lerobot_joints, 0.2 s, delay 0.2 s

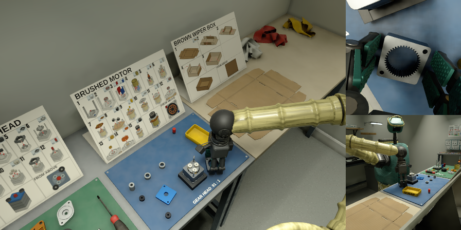R joints 139 54 50 130 -68 -75 -8, 547 -222 23, 1 0 -100, 95 -31 1, 69. Torso joints 448. Camera 113 147 890, 61 -28 -74, -40 -92 1
{"j1.pos": 138.8, "j2.pos": 54.0, "j3.pos": 50.0, "j4.pos": 129.9, "j5.pos": -68.0, "j6.pos": -75.0, "j7.pos": -8.4, "grip.pos": 61, "t1.pos": 448.3}

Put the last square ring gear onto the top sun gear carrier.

{"j1.pos": 138.8, "j2.pos": 53.9, "j3.pos": 50.0, "j4.pos": 129.9, "j5.pos": -68.0, "j6.pos": -74.9, "j7.pos": -8.3, "grip.pos": 44, "t1.pos": 448.3}
